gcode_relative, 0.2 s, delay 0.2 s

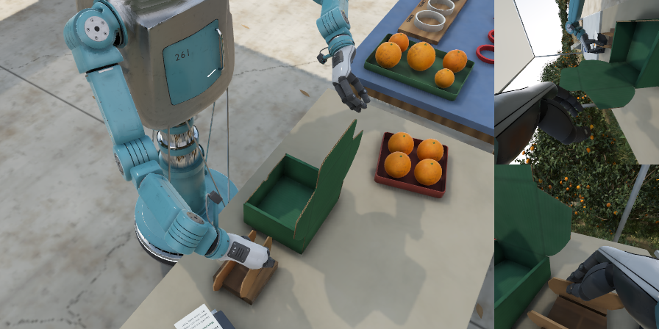R 606 -249 898, -8 56 -83, 99 16 0, 0, tips 14 37 125, 23 49 125, 6 52 125. L 572 153 1074, 82 4 -57, -21 94 -25, 32, tips 15 -23 124, 24 -70 125, 7 -70 125. Base. Camera 937 -667 1812, -44 49 -75, 74 68 1

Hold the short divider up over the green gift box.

T1 G91 G1 X-3.6 Y6.4 Z9.6 A-6.7 B-3.0 C3.4 S0.0
T2 G91 G1 X-8.5 Y-30.7 Z-1.3 A-1.0 B4.9 C-6.2 S32.0
